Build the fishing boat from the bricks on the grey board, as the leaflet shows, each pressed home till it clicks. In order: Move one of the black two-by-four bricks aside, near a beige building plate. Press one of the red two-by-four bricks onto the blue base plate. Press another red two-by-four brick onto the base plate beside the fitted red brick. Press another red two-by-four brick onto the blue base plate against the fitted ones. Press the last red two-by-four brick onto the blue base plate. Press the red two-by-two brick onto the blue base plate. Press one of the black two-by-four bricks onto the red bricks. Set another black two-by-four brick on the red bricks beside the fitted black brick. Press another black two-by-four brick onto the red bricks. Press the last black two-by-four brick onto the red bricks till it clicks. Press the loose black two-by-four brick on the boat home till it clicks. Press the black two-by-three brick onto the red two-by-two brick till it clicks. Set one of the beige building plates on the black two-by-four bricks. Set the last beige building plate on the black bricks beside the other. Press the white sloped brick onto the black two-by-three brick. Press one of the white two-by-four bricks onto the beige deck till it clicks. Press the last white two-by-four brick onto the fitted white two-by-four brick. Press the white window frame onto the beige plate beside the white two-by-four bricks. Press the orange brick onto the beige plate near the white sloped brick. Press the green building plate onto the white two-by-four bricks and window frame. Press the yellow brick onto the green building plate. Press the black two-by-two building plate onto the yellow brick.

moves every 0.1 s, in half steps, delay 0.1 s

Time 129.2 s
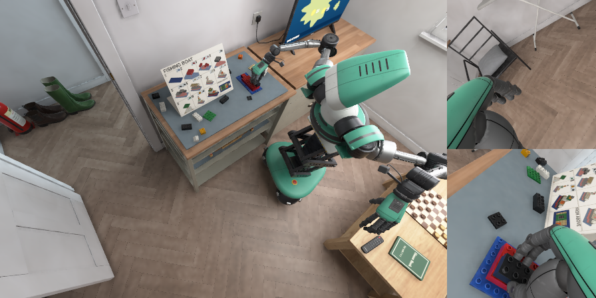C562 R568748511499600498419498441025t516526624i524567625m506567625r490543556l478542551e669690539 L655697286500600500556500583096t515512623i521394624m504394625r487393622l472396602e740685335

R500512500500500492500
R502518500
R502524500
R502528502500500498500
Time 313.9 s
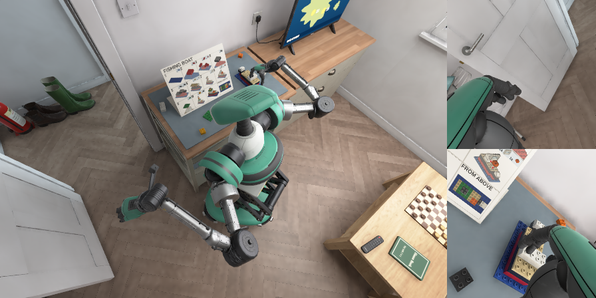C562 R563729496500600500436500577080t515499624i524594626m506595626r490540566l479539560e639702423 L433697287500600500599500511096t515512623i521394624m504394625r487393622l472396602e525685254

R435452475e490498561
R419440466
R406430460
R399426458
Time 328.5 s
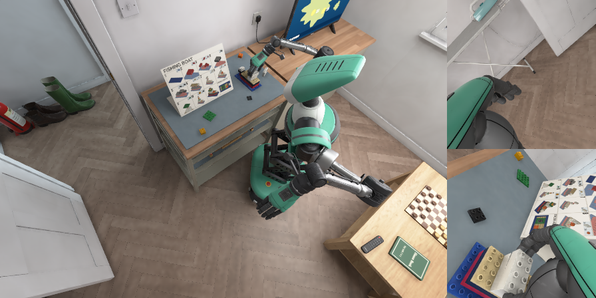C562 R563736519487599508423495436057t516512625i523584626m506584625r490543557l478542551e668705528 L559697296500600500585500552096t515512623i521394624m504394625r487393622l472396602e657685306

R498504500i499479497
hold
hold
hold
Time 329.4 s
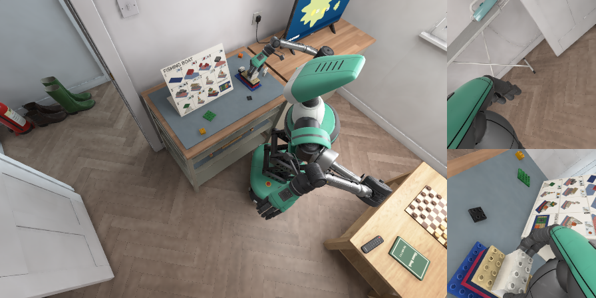C562 R563737519487599508423495436057t515511624i523584625m506584625r490543556l478542551e667705529 L559697296500600500585500552096t515512623i521394624m504394625r487393622l472396602e657685306

R490502502
R492502502
R494502501497500496500
R494504501496500491500
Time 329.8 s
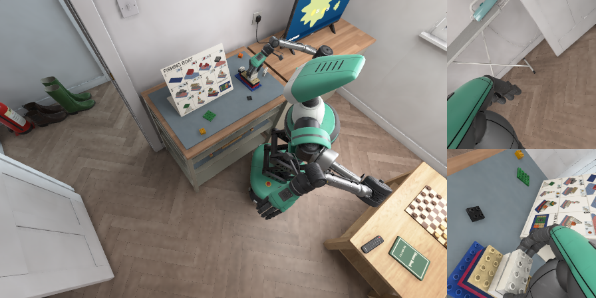C562 R561737520488599508423496436057t515511624i524583625m506583625r490543556l478542551e666704530 L559697296500600500585500552096t515512623i521394624m504394625r487393622l472396602e657685306

R494506501497500486500
R496510501498500488500
R498516500498500492500
R498524502
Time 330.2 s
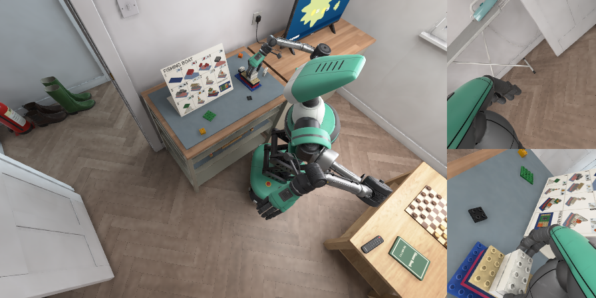C562 R561737520495600506423500436057t515511624i524583625m506583625r490543556l478542551e662703532 L559697296500600500585500552096t515512623i521394624m504394625r487393622l472396602e657685306

R498532502
R500536502
R500532502
hold
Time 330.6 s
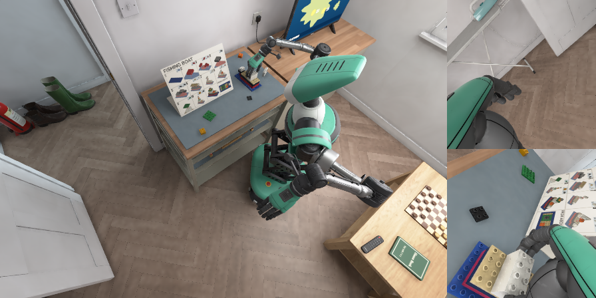C562 R561739519495600506423500436057t514510624i523582625m506582624r490543556l478542551e662702532 L560697295500600500585500552096t515512623i521394624m504394625r487393622l472396602e657685306

hold
hold
R500514502500500498500
R500506502500500500500
R500502500
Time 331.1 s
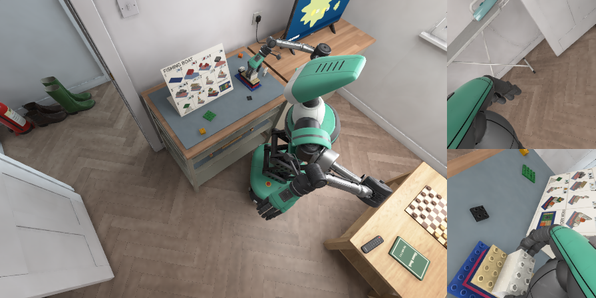C562 R561739519495600506423500436057t514510624i524582625m506582624r490543556l478542551e663703532 L559697296500600500585500552096t515512623i521394624m504394625r487393622l472396602e657685306

R500500500t503533494i499486498m500485497
Rt501511500i500495500m500495500
Rt500499500i500501500m499500500
Rt500499500m500501500
Rt500499500i500502500m500502500
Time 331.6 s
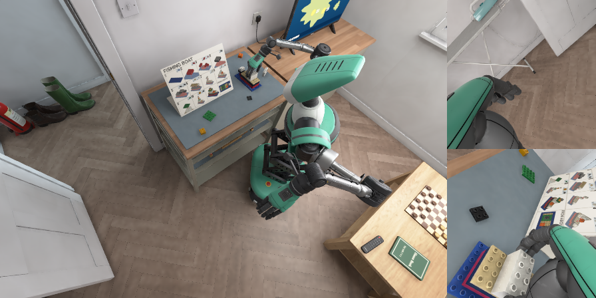C562 R561739519495600506423500436061t514507624i524583625m505583625r490543556l478542551e663702532 L559697296500600500585500552096t515512623i521394624m504394625r487393622l472396602e657685306

Rt500499500i500502500m500502500
Rt500495500i500505500m500505500r500499501l500499501
Rt501494500i500508500m500508500r500497503l500499504
Rt501496500i500505500m501506500r500498506l500499503
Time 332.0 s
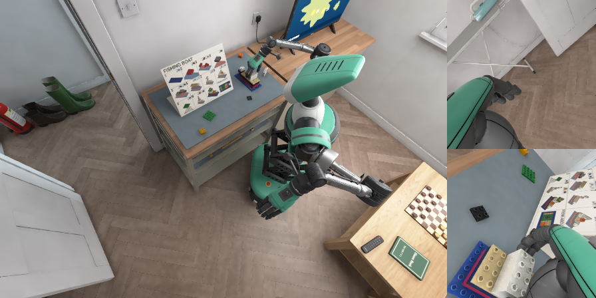C562 R561739519495600506423500436071t514503624i524589625m506589625r490541557l478541553e663702532 L559697296500600500585500552096t515512623i521394624m504394625r487393622l472396602e657685306

Rt501500500i500501500m501502500l501499505
R500498500r500500503l501499504
R500488500r500500502l501499504e496506501
R500474500r500500502l500500502e495508503
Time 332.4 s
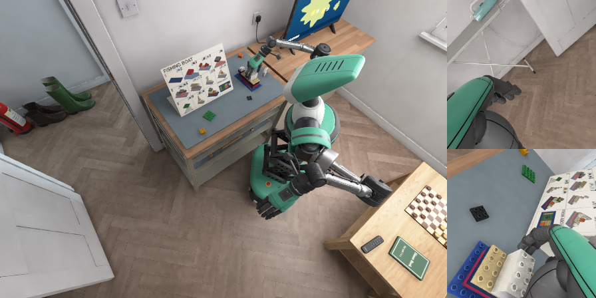C562 R561738519495600506423500436073t515502624i524590625m507591625r490540563l479539558e662703532 L559697296500600500585500552096t515512623i521394624m504394625r487393622l472396602e657686306

R500460498r500500502l500500502
R500450500r500500502l500500501
R502468500r500500502
hold
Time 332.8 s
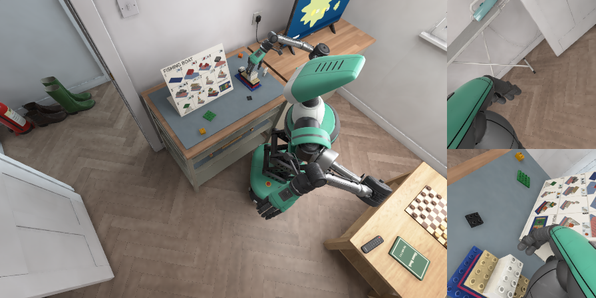C562 R561730519495600506423500436073t515502624i524590625m507591625r490540565l479539560e661703533 L559697296500600500585500552096t515512623i521394624m504394625r487393622l472396602e657685306

hold
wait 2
Rt500499501i499502501m499494499
Rt500494501i496508501m498475491
Rt500489500i494512499m499461473
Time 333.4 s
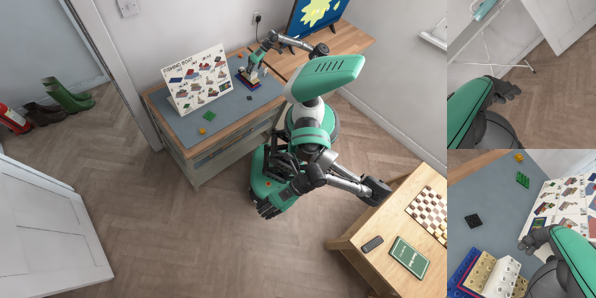C562 R561730519495600506423500436073t515502624i523592626m506587624r490540566l479539560e661703533 L559697296500600500585500552096t515512623i521394624m504394625r487393622l472396602e657685306

Rt500488498i493511497m500463460
Rt500492498i496507498m499480463
Rm500492481
Ri498501500m501498493
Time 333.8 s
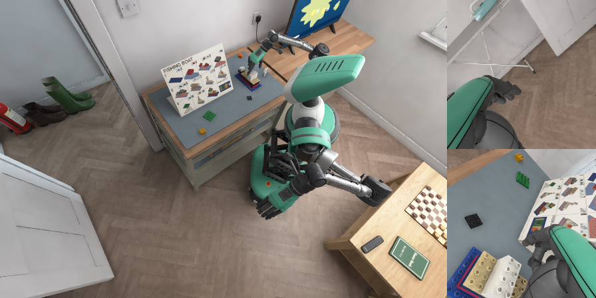C562 R561730519495600506423500436071t515489623i516606624m505545580r490540566l479539560e661703533 L559697296500600500585500552096t515512623i521394624m504394625r487393622l472396602e657685306

Rm501499496
R502498502500498500500t500508502i499497501
R515486515498494500500t500510502i500493502
R531474530498488498500i500489501m500500499
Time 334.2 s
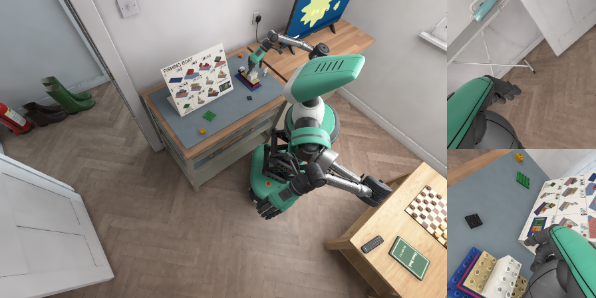C562 R562730520495600506424500435067t515492624i515604624m506544575r490540566l479539560e661703533 L559697296500600500585500552096t515512623i521394624m504394625r487393622l472396602e657685306

R549460547497482496500t500505500i500494501
R562458561497478496500t500501500i500498500
R571492569495474497500t500507501i500494501m500500499r500500499l500500499e512512491
R574536570497472495500t500501500i500499500r499500500l501500500
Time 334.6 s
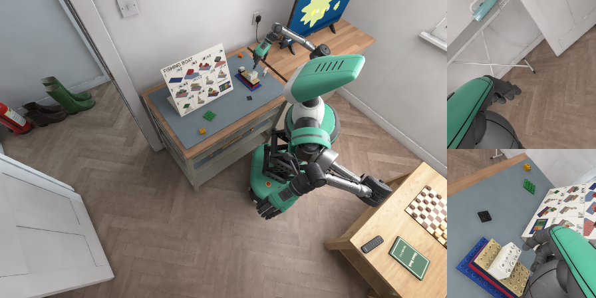C562 R573722531496600504434500425056t515499625i515596626m506544574r490540566l479539560e664705531 L559697296500600500585500552096t515512623i521394624m504394625r487393622l472396602e657685306

R567568566497472495500t500504500i500496500r499500500
R554578554497474495500t500512500i500489501m500500497r500501498l500500498
R538572537499478494500t500501500i500499500m500500501r501500500l500499500
R523556520501484496500t500494499i500506499r500500501l500500501
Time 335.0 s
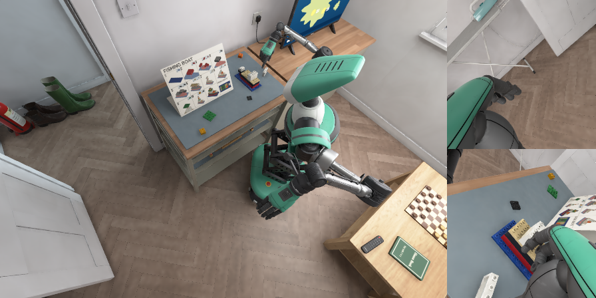C562 R586736543499600500450499413042t515508625i515586627m506544572r490540565l479539558e667706529 L559697296500600500585500552096t515512623i521394624m504394625r487393622l472396602e657685306

R508530509m500500502
R503510504500498498500i500504499r500500501
R500500500
hold
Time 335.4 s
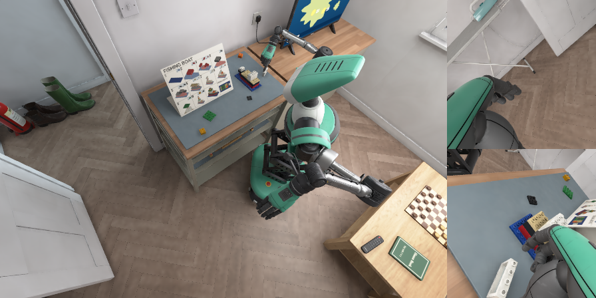C562 R587742545500600499455500411054t515500624i515594625m506544574r490540566l479539560e666705529 L559697296500600500585500552096t515512623i521394624m504394625r487393622l472396602e657685306

hold
hold
R500512502
R502524502
R503536504500500502500e507510494
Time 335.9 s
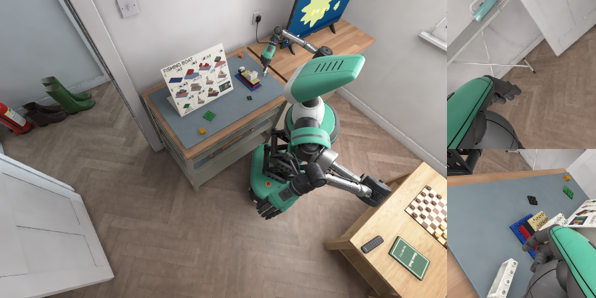C562 R587744545500600500455500411055t515499624i515594625m506544574r490540566l479539560e667705529 L559697296500600500585500552096t515512623i521394624m504394625r487393622l472396602e657685306

R502542502
R500538502
R500532500
R500522500
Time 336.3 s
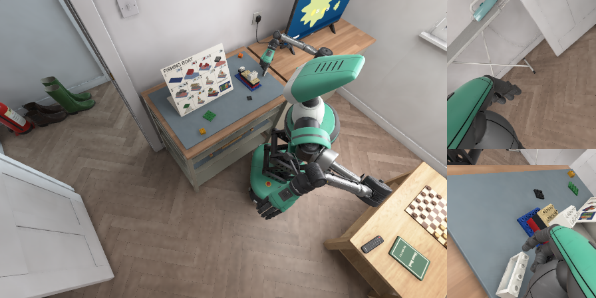C562 R588752546499600500455499411055t515499624i515594625m506544574r490540566l479539560e667707529 L559697296500600500585500552096t515512623i521394624m504394625r487393622l472396602e657685306

R502512500
R500504500
hold
R500500500
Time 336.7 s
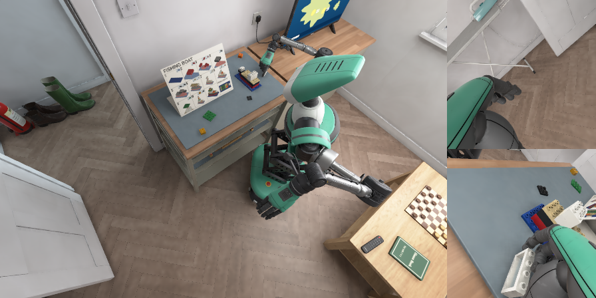C562 R588754546499600500455499411055t515499624i515594625m506544574r490540566l479539560e667707528 L559697296500600500585500552096t515512623i521394624m504394625r487393622l472396602e657685306

Rt500504500i500497500
Rt500509500i500491500
Rt500513500i500487500
Rt500512500i500488500
Rt500511500i500489500
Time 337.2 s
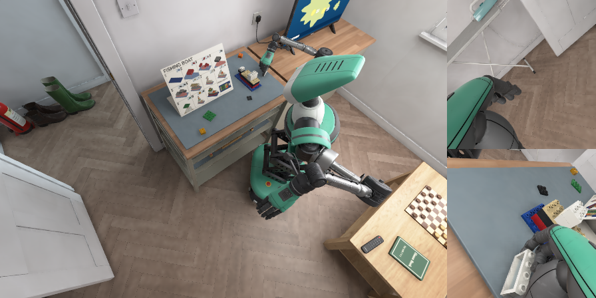C562 R588754546499600500455499411040t515509624i515584625m506544574r490540566l479539560e667707528 L559697296500600500585500552096t515512623i521394624m504394625r487393622l472396602e657685306

Rt500506500i500493500m500500499r500500499l500500499
Rt501513499i501486499m500500497r500500497l500500497
Rt501520498i502479498l501500497
R500498500m500500497r500500497
R500492500t501521497i502478497m500500497r500500497l501501497
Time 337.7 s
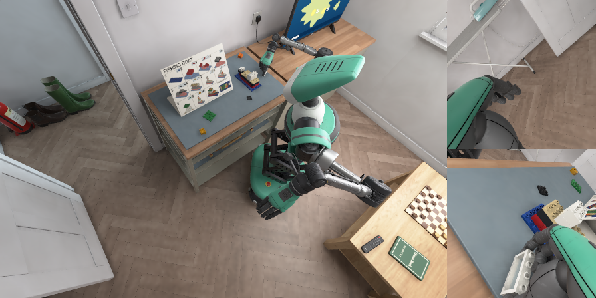C562 R588754546499600500455499411038t515510624i515583626m506544571r490540563l479539557e667707528 L559697296500600500585500552096t515512623i521394624m504394625r487393622l472396602e657685306

R500482500m500500497r500500497
R500466500m500500497r500500497l500500498
R500456498m500500497r500500497l500500498
R500468498
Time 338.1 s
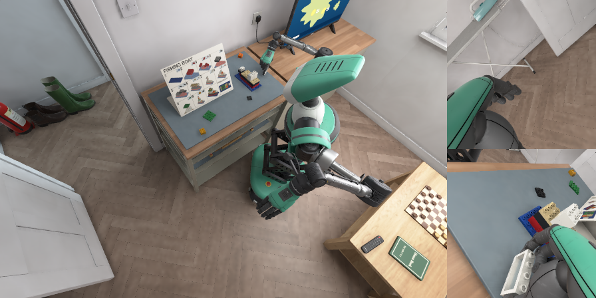C562 R588749546499600500455499411038t515510624i515583626m506544568r490540560l479540554e667706529 L559697296500600500585500552096t515512623i521394624m504394625r487393622l472396602e657685306

Rm500500497r500501498l500501498
R500498500
hold
R498496500m500501498r499501499l500501499
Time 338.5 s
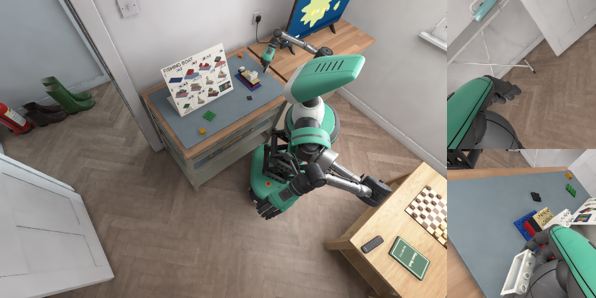C562 R588746546499600500455499411038t515510624i515583626m506544565r491541558l479541552e667706529 L559697296500600500585500552096t515512623i521394624m504394625r487393622l472396602e657685306

R493476495500504500500
R483454489500510500500
R464432475500516500500r500501499e488502509
R445420462500524500500
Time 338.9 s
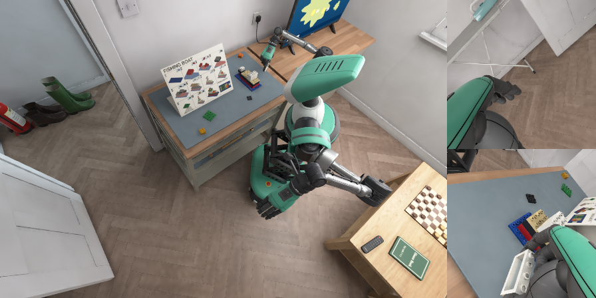C562 R585740544500600500450500413039t515510624i515583626m506545563r490542557l478542551e666706530 L559697296500600500585500552096t515512623i521394624m504394625r487393622l472396602e657685306

R429418451500528500500
R417430444500530500500
R410458439500530500500
R410488441498528500500
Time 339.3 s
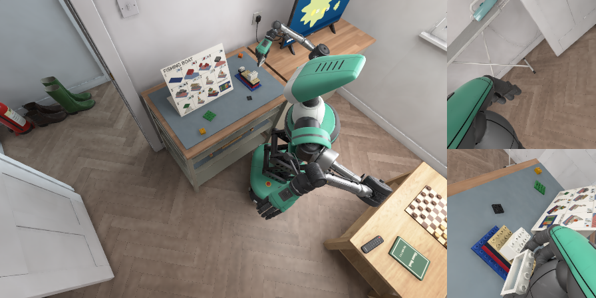C562 R569724533500600501433501425039t515510624i515583625m506545563r490542556l478542551e658703535 L559697296500600500585500552096t515512623i521394624m504394625r487393622l472396602e657685306

R433514455498522500500
R459526472498516500500
R481518488
R495508497500502502500
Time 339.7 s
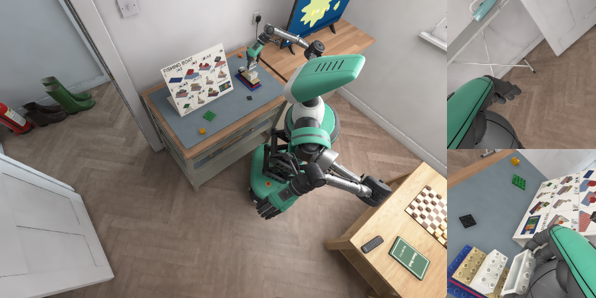C562 R557726524501600499423500436039t515510624i515583625m506545563r490542556l478542551e653701537 L559697296500600500585500552096t515512623i521394624m504394625r487393622l472396602e657685306

hold
R502500500
R500500500
R498506500505502495500
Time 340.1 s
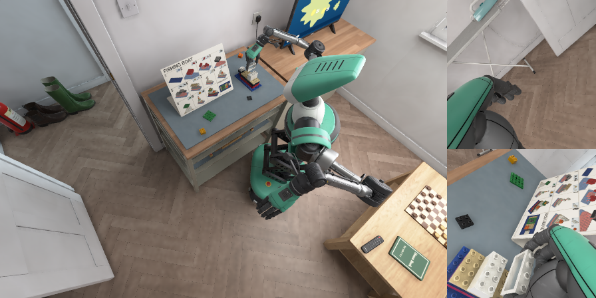C562 R557727524500600500423500436039t515510624i515583625m506545563r490542556l478542551e653701536 L559697296500600500585500552096t515512623i521394624m504394625r487393622l472396602e657685306

R498514500508502490500
R498526498
R500536498502500498500e504508499
R502536500
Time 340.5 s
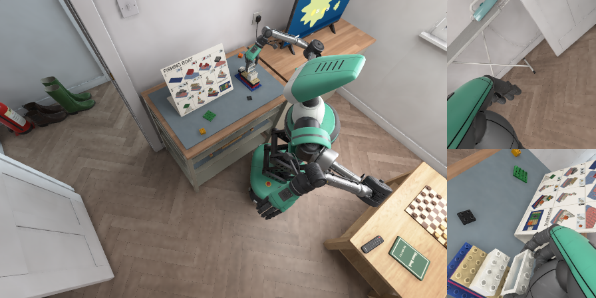C562 R556731524505600503423506437039t515510624i515583625m506545563r490542556l478542551e652701537 L559697296500600500585500552096t515512623i521394624m504394625r487393622l472396602e657685306

R500530502
R502528500
R502524498
R504514497
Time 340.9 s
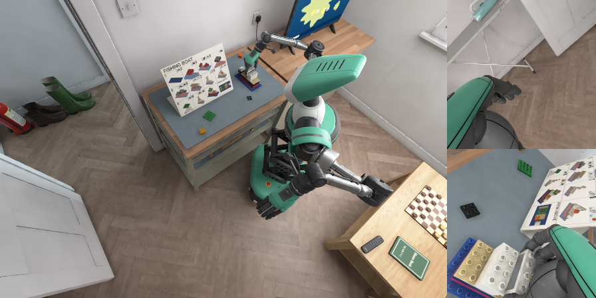C562 R557738524505600503423506437039t515510624i515583625m506545563r490542556l478542551e654702536 L559697296500600500585500552096t515512623i521394624m504394625r487393622l472396602e657685306

R503506495
R504504497
R502504498
R502506500
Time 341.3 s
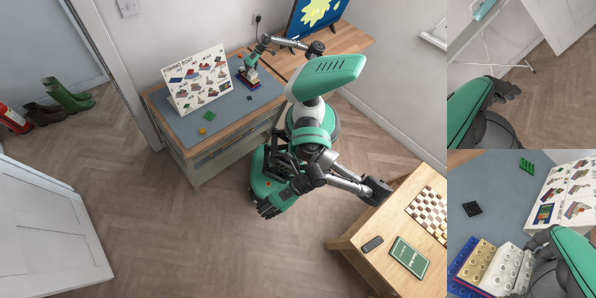C562 R557740524504600503423506437039t514510624i515583625m506545563r490542556l478542551e654702536 L559697296500600500585500552096t515512623i521394624m504394625r487393622l472396602e657685306

R502506500
R502504502
R504502501
R505502503
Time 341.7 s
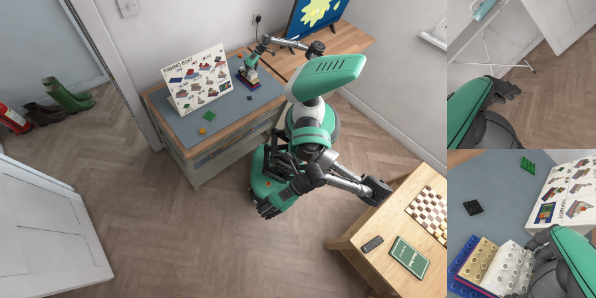C562 R557741524504600503423505437039t514510624i514583625m506545563r490542556l478542551e655702536 L559697296500600500585500552096t515512623i521394624m504394625r487393622l472396602e657685306

R507502505
R507502503500500502500
R507502503499500506500
R505506503498500509500t503520498r500501499
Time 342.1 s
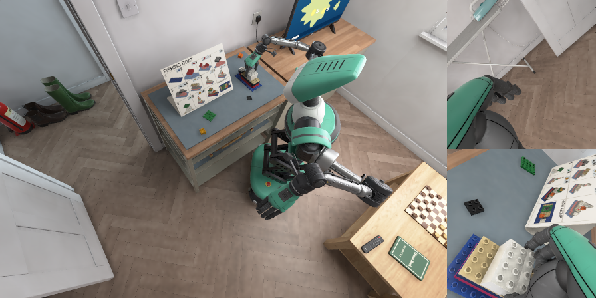C562 R558741524503600503423504437039t514511624i514583625m506545563r490542556l478542551e657702535 L559697296500600500585500552096t515512623i521394624m504394625r487393622l472396602e657685306

R502508502497500507500
R502512502
R502518502500500500500
R502522502
